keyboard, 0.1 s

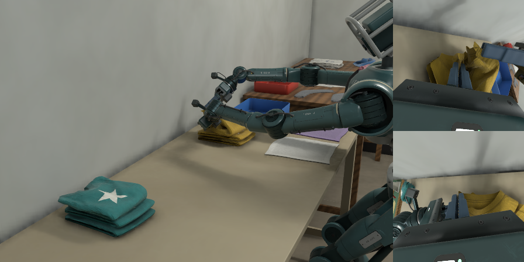R 47 543 2053, -70 62 -36, -1 49 87, 3. L 53 607 2027, -11 53 84, 72 -54 43, 4. Base. Camera 676, 0 30 95, 100 0 0

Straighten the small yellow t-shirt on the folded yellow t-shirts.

R> x2 L> z13
